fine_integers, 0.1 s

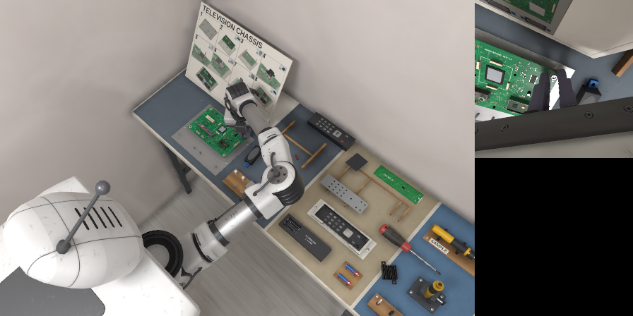R 738 237 30, 0 0 -100, 60 -80 0, 14. Base. Camera 245 -395 1282, 28 41 -87, 70 -71 -10
73834,23687,2957,29800,9911,-31,1371,0,0,0

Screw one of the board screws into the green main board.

73867,23679,2910,25908,17752,-26,1371,0,-3,0
